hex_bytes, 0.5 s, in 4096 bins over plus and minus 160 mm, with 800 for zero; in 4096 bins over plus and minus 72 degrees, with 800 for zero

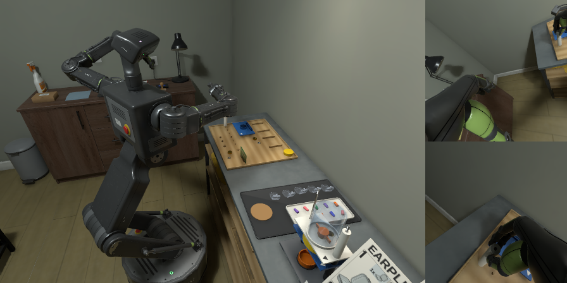R 67 694 1406, -12 97 22, 88 0 47, 13, tips 15 31 124, 24 60 126, 6 59 126, -10 41 57, -21 41 52. L -428 431 1478, 0 100 0, -73 0 -68, 96, tips 15 12 123, 21 -106 124, 4 -106 125, -13 -107 122, -28 -104 102. Base. Camera 815, -1 55 84, 100 3 0

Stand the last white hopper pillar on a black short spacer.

5C476C4C67FF80881EFF77FC81E7FC7FD7F47FE80A7FF7F37F981F7F07FC8107F98058017FE800800800000800800800800800800800800800800800800800800800800800800
